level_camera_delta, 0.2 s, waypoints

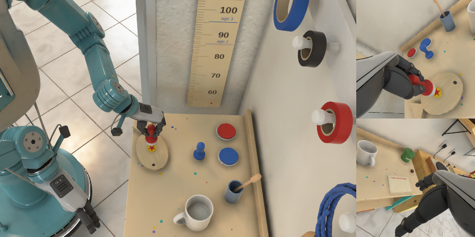R -199 812 298, 0 100 0, 71 0 -71, 96, tips 15 -12 123, 21 106 124, 4 106 125. L -44 929 589, 0 100 0, -97 0 -26, 7, tips 15 -34 124, 25 -55 126, 6 -58 125. Camera 1047, 4 82 57, 100 -4 0

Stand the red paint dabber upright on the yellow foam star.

R500500500 L500521501500500500493t503486496i498508497m500505498
